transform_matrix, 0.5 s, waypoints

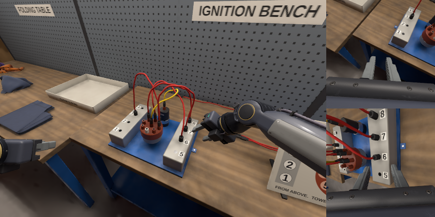R 423 -143 1036, 43 42 -80, -32 -76 -57, 46. L 306 350 1111, 71 -1 -70, -1 -100 0, 23. Base. Camera 58 1 1433, 80 1 -60, 1 -100 0
right matrix: 0.844 -0.317 0.432 0.423 -0.498 -0.761 0.416 -0.143 0.197 -0.566 -0.800 1.036; gripper: 0.046
left matrix: 0.704 -0.006 0.710 0.306 -0.003 -1.000 -0.005 0.350 0.710 0.002 -0.704 1.111; gripper: 0.023
base: 0.000 0.000 0.000

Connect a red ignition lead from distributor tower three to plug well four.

right matrix: 0.489 -0.789 0.372 0.472 -0.870 -0.408 0.277 -0.240 -0.067 -0.459 -0.886 1.007
left matrix: 0.704 -0.006 0.710 0.306 -0.002 -1.000 -0.006 0.350 0.710 0.003 -0.704 1.111
